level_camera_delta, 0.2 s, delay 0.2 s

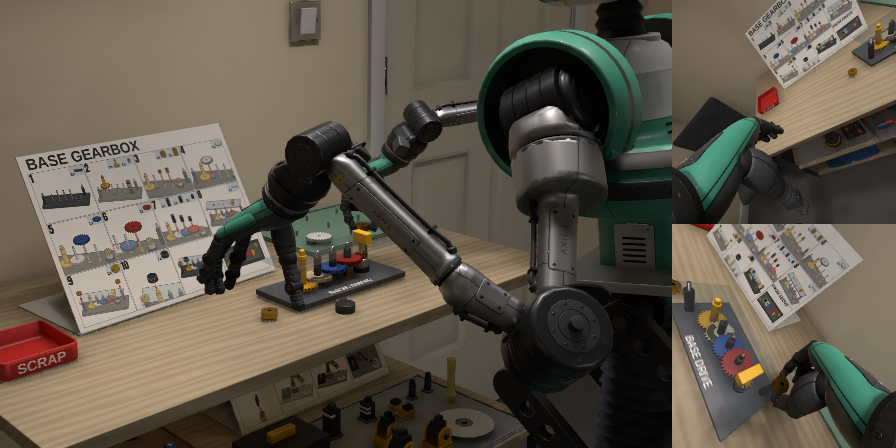R 49 488 1685, 0 100 0, -97 0 26, 12, tips 15 28 124, 15 66 126, 6 44 74, -10 40 66, -21 39 59. L -95 406 1099, 0 100 0, 80 0 -59, 96, tips 15 12 123, 21 -106 124, 4 -106 125, -13 -107 122, -28 -104 102. Base. Camera 580, 0 28 96, 100 0 0

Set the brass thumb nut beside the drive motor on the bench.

R500497500500500500488t502523493i503481493m500500495r500500495l500500497 L500500500 B500500500
